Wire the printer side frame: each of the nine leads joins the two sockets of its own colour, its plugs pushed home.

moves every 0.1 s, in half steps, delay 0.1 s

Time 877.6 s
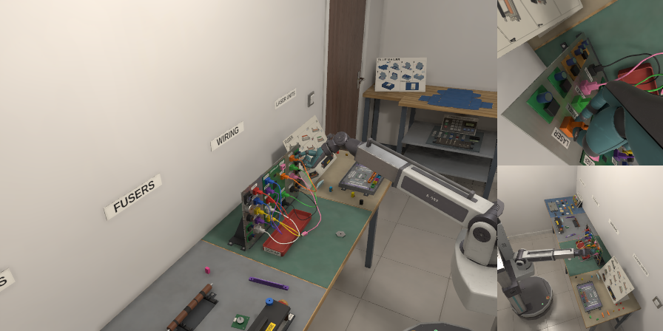C528 R545707658401492514492600495000t512544620i516562622m507533570r492529564l483531556e612687631

R487498504500498502500
hold
hold
R492498501502500502500t507526485i506467486
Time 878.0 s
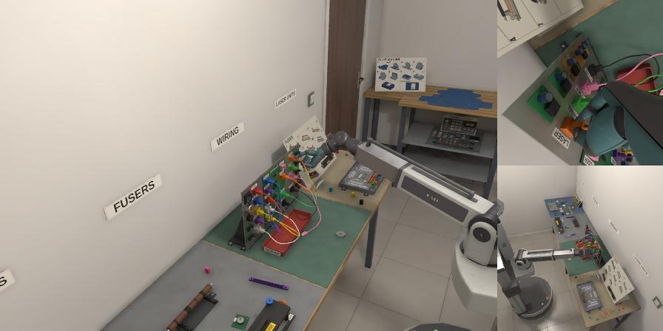C528 R545707658401492513491599495000t512544620i516562622m507533570r492529564l483531556e612688631

R496500501t507524487i506469488
Rt506515492i504478492m500500503r499500503l501500502
Rt504496499i501494499m500500508r499500507l500500506
Rt503483502i499507501m500502510r499500509l500501512
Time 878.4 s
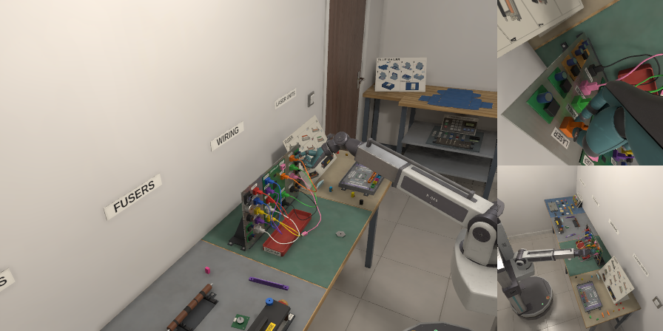C528 R545707658401492513491599495000t512543620i517562622m507533571r492529565l483531557e613688630

Rt503482502i498509501r499502510l500501508
Rt501485502i499509501m500503509r500502507
Rt500494500i499504500m500502507r500501504l500501502
Rr500502504l500501504
